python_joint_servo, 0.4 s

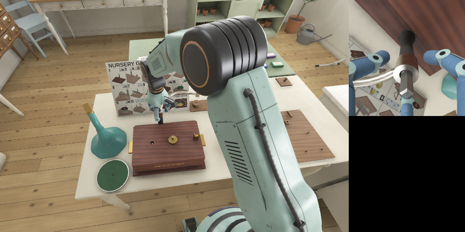R joints -21 39 89 -3 47 -83, 514 204 148, 0 0 -100, -28 96 0, 53, tips 0 -35 147, 30 17 147, -30 18 146. Torso joints 304. Base. Head -8 54. Camera 43 200 759, 58 -8 -81, -14 -99 0
arm.servo_j([-0.373, 0.679, 1.545, -0.052, 0.829, -1.452])
arm.gripper.move(0.053)
arm.move_thumb(0.000, -0.035, 0.147)
arm.move_index(0.030, 0.017, 0.147)
arm.move_middle(-0.030, 0.018, 0.146)
torso.move(0.304)
base.move(0.000, 0.000, 0.000)
head.move(-0.142, 0.943)

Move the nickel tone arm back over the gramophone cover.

arm.servo_j([-0.374, 0.678, 1.548, -0.052, 0.826, -1.451])
arm.gripper.move(0.043)
arm.move_thumb(0.000, -0.029, 0.147)
arm.move_index(0.026, 0.015, 0.147)
arm.move_middle(-0.026, 0.016, 0.146)
head.move(-0.144, 0.943)
